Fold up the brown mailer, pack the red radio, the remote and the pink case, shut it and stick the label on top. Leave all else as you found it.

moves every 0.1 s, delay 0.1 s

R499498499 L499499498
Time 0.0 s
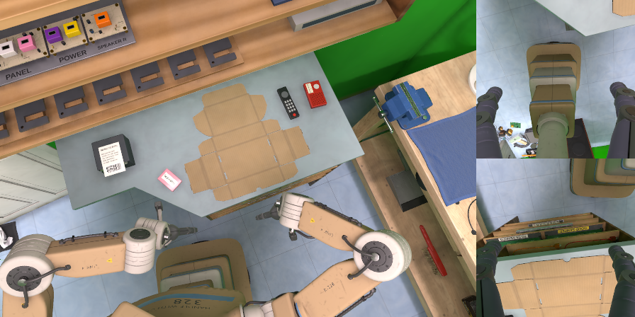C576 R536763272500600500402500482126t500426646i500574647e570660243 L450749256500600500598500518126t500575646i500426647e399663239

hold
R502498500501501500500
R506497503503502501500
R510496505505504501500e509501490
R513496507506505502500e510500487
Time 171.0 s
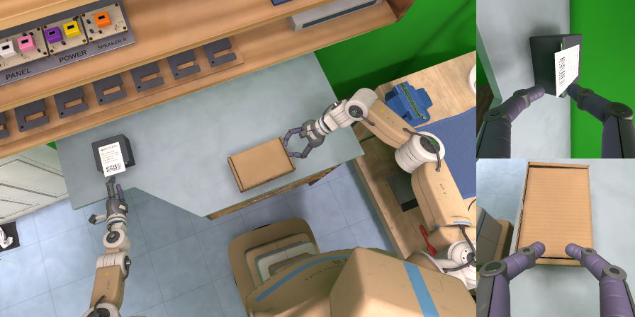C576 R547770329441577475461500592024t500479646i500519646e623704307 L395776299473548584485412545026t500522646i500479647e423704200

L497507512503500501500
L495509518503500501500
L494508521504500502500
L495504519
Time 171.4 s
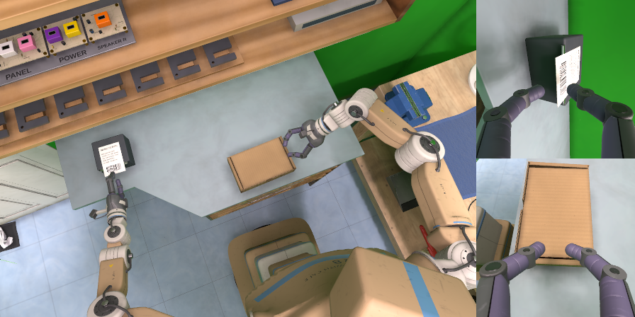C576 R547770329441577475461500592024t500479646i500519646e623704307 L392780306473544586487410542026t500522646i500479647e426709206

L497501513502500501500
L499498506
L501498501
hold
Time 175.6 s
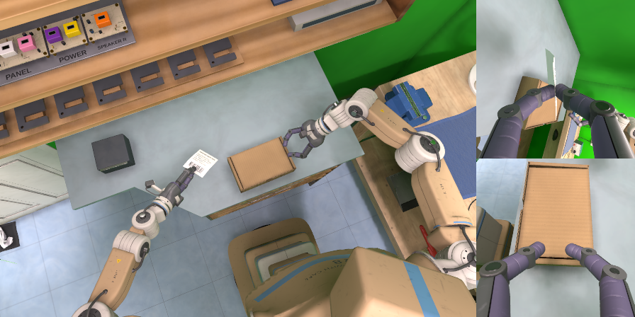C576 R547770329441577475461500592024t500479646i500519646e623704307 L467755307550547573525412540000t500505646i500494646e422695203

L555508512503525497500e517511548
L555508512504524497500e522512549
L555509512505524496500e529516549
L554510511505523495500
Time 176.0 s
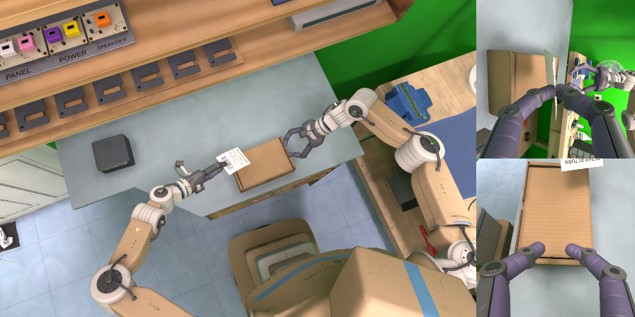C576 R547770330441577475461500592024t500479646i500519646e623704307 L492760312576540551532409524000t500505646i500494646e429700223

L549508509504515496500
L542507507502507498500
L534504505
L527503504
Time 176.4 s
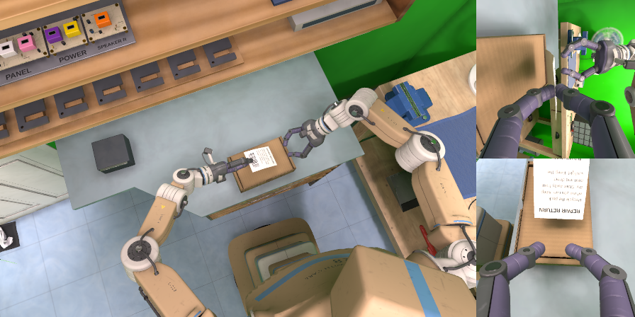C576 R547770330441577475461500592024t500479646i500519646e623704307 L512764316587534535531406513000t500505646i500494646e442708239

L515501502
hold
L500499498
hold
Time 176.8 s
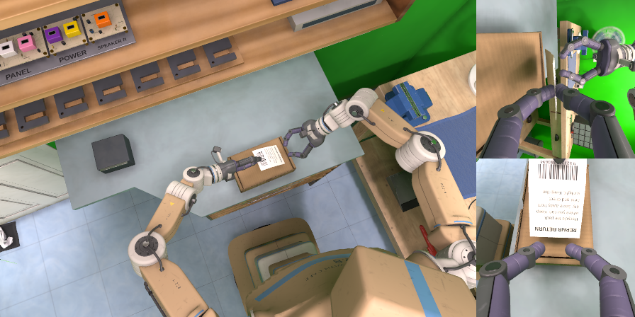C576 R547770330441577475461500592024t500479646i500519646e623704307 L518765318587534536532406513000t500505646i500494646e445709242

L500500498500500501500
L499505498499500503500
R500499498 L498511498498500505500
R494501495 L496513497497500508500
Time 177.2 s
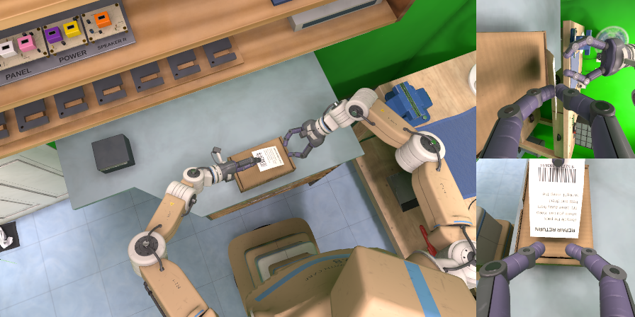C576 R547770330441577475461500592024t500479646i500519646e623704307 L517767317586537535534407514000t500505646i500494646e445709242

R488504493 L494512497496500510500
R483507490 L494510496496500511500
R480508489 L495509496496500511500
R479511489 L497508497496500511500
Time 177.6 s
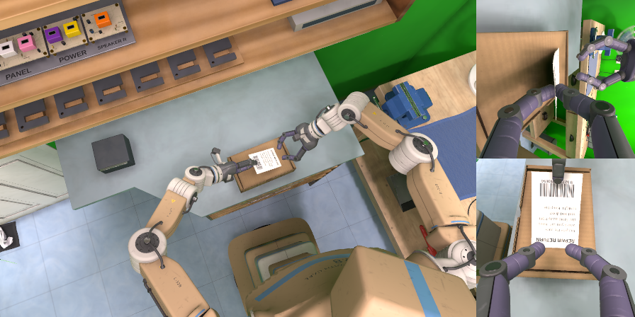C576 R541773327441577475461500592024t500479646i500519646e619706306 L515773316579551533547414519000t500505646i500494646e446706244

R482515490 L498506498496500510500
R489513493 L499502498497500506500
R494511495
R498509497
